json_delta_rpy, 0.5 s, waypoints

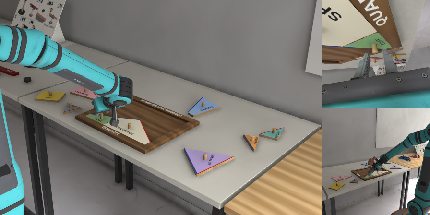R 489 282 46, 2 75 -66, -100 2 0, 30. Base. Camera -124 -1105 776, 48 76 -43, 85 -53 1

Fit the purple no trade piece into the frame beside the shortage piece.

{"arm": {"position": {"x": 32.8, "y": -93.9, "z": 41.3}, "rotation": {"roll": 0.9, "pitch": 0.0, "yaw": -8.4}}, "base": {"forward": -0.1, "left": 0.0, "turn_left": 0.0}}
